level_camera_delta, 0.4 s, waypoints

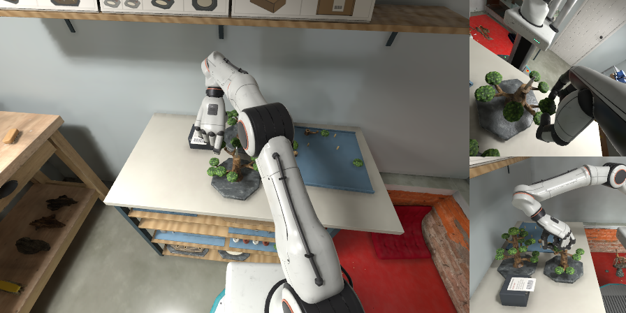R -59 610 580, 0 100 0, -12 0 -99, 22, tips 24 37 154, 24 97 156, 9 64 89, -14 61 79, -31 59 72. Base. Camera 786, 0 76 65, 100 0 0

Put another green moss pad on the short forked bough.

R502500502500500500484t501507498i501493498m500500500r500500500l501499501
